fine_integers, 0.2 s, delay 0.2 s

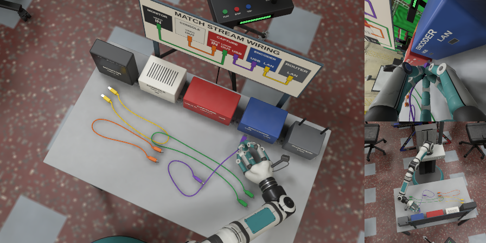R 782 -240 56, 63 75 -20, -49 19 -85, 10, tips 0 -13 144, 11 -4 144, 7 9 144, -6 12 145, -12 -6 144. Base. Camera 388 -180 1403, 27 13 -95, 43 -91 0
78227,-23968,5556,-14553,10200,-1307,956,0,-1300,14441,1087,-403,14379,686,908,14380,-631,1245,14489,-1222,-599,14421,0,0,0

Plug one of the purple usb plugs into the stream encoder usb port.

78474,-23875,5432,-14492,10147,-1345,0,0,-1189,14348,869,-304,14265,585,794,14299,-567,804,14290,-986,-329,14269,-1,24,-1
